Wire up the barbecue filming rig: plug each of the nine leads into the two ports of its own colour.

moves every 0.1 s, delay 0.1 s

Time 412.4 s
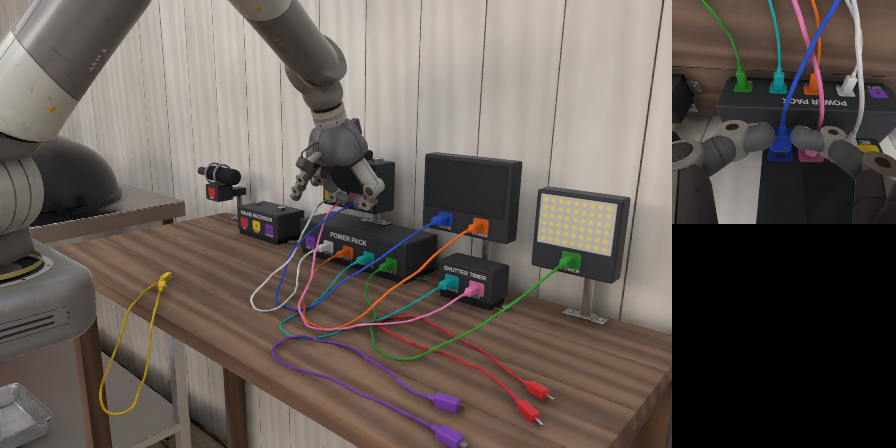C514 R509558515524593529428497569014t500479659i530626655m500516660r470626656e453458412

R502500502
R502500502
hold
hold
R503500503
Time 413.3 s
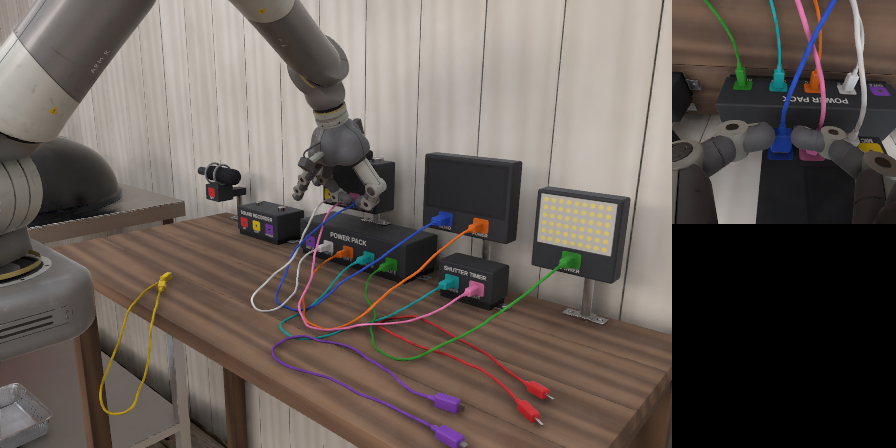C514 R510558516524593529428497569014t500479659i530626655m500517660r470626656e454459413

R507501508500499499500
hold
hold
R503501504
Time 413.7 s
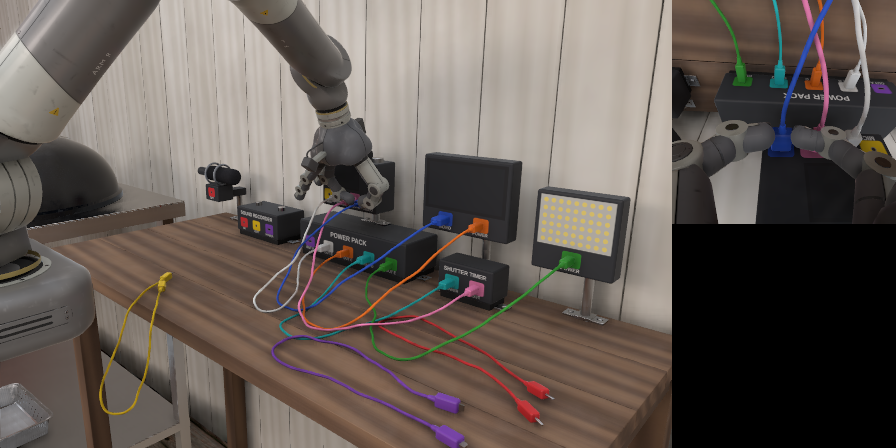C514 R511558517524592530427497568014t500479658i530626655m500517660r470626656e455460413

R502501503
hold
hold
R501500502t500512493m500481490
R500499501t500500501m500499500
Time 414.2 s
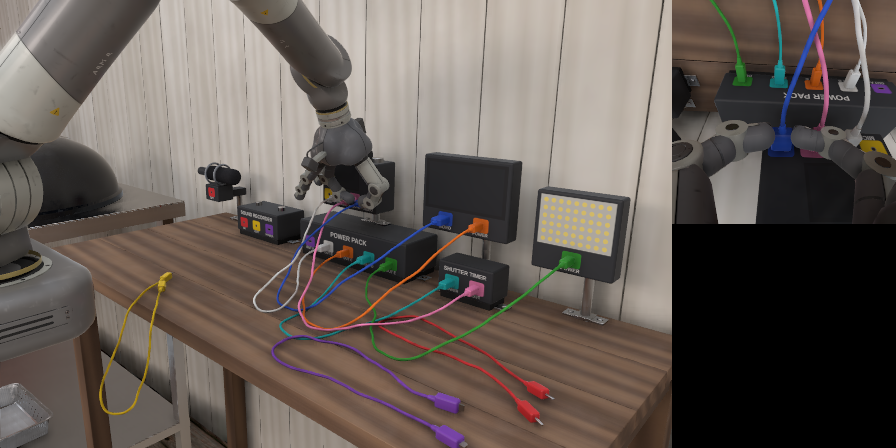C514 R511558517524592530427497568014t500479658i530626655m500517660r470626656e454460413

R498496499t500498500m500501500
R495492496t500497500m500503500
R488482489t500497500m500504500
R482474482t500498499i500499501r500499501e478485480
